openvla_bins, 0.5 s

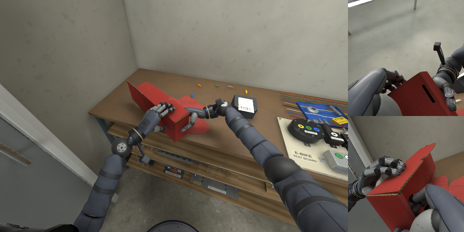R 21 47 610, -65 76 -10, -74 -59 34, 20, tips 16 22 124, 22 59 126, 4 55 125, -13 50 122, -27 52 109. L -23 10 586, 62 -12 77, -34 85 41, 88, tips 14 4 124, 20 -98 125, 3 -99 125, -13 -98 121, -28 -97 106. Base. Head 8 45. Camera 1366, 0 -71 -71

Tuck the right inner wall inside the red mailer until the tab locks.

129 129 127 130 130 132 12 129 132 126 128 125 126 128 126 127 128 128 128 128 128 128 143 136 120 123 108 107 194 129 126 128 129 130 128 128 130 128 129 128 128 128 128 128 128 128 128 128 128
